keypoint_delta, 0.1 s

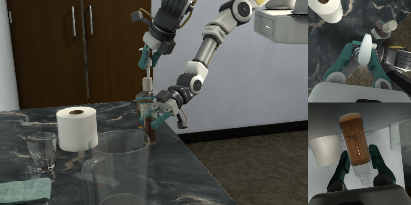R -20 351 1006, -64 40 -65, 71 0 -70, 33. L -20 179 1005, -38 84 38, 70 0 71, 21. Camera 417, 0 28 96, 100 2 0

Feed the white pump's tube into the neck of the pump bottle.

R500500500507500493493500507 L501508503483499486513498516
